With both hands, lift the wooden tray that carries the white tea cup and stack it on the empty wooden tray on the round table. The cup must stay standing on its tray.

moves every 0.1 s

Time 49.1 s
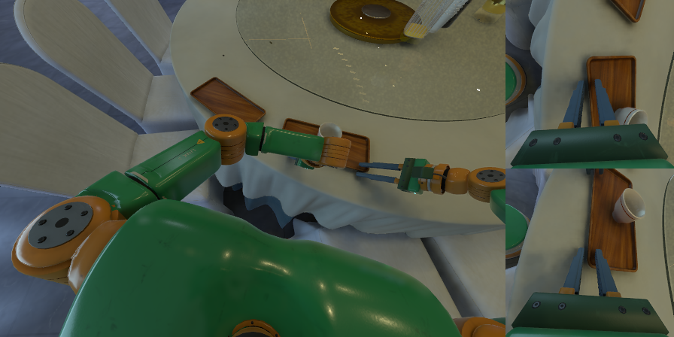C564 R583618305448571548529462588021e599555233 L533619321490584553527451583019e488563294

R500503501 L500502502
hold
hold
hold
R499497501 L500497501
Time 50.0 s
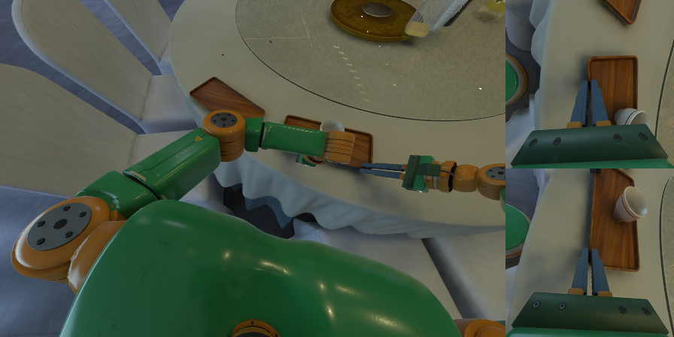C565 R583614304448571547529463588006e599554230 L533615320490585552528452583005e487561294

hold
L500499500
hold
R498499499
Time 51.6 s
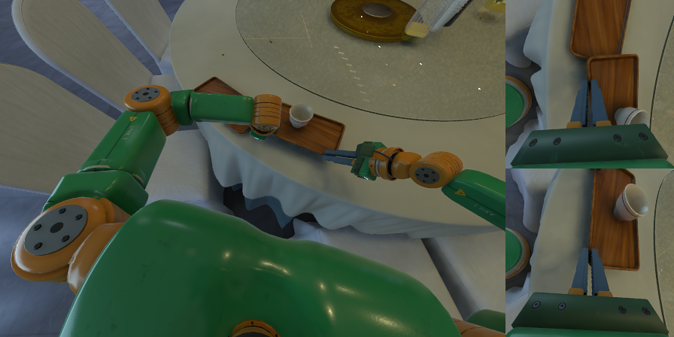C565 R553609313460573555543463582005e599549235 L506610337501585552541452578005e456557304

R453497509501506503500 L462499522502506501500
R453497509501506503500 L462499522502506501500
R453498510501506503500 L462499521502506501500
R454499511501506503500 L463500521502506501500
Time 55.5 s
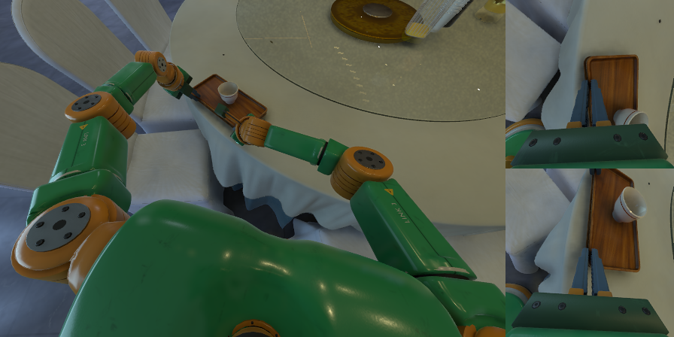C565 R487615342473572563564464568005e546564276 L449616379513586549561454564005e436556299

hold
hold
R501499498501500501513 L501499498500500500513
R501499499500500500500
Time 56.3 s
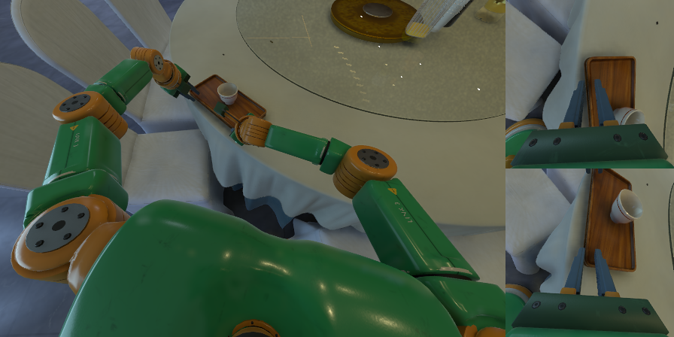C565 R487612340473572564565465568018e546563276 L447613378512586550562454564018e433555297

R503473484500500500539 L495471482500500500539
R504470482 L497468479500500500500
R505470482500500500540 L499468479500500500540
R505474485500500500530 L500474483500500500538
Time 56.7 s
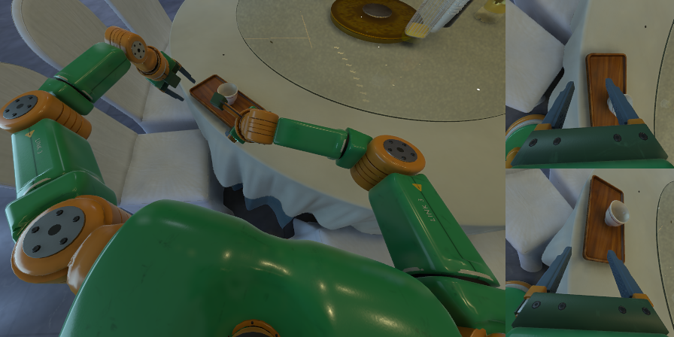C565 R488601335473572564565465568068e552558277 L446601371512586550561454564060e423550292

R505480488 L500480487
R504488492 L501488491
L501495495
hold
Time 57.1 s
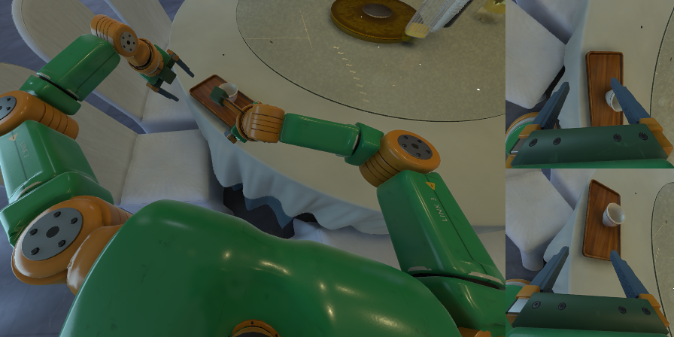C565 R489595332473572564565465568080e555555277 L446595368512586550561454564080e420548289

hold
hold
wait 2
R502499498 L502499498
hold
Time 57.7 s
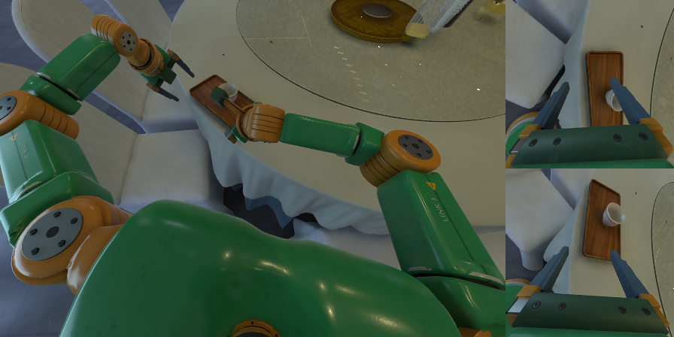C565 R490595331473572564565465568080e555555277 L446595367512586550561454564080e420548289

L502499498
hold
hold
hold
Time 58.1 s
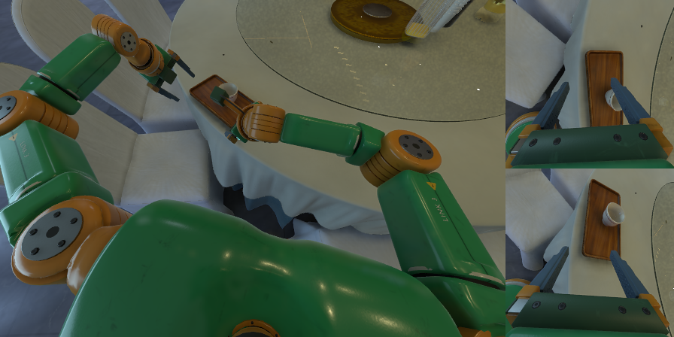C565 R490595331473572564565465568080e555555277 L446595367512586550561454564080e420548289

hold
hold
hold
hold
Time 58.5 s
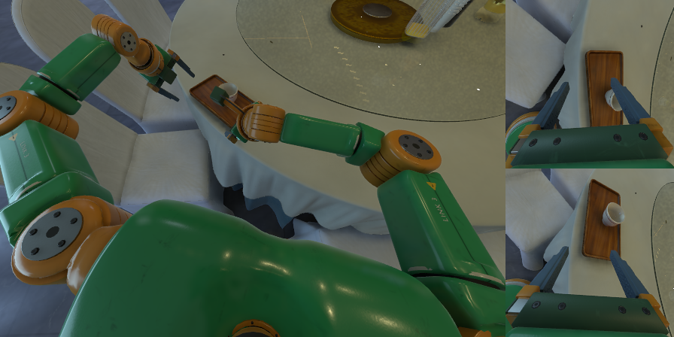C565 R490595331473572564565465568080e555555277 L446595367512586550561454564080e420548289

done
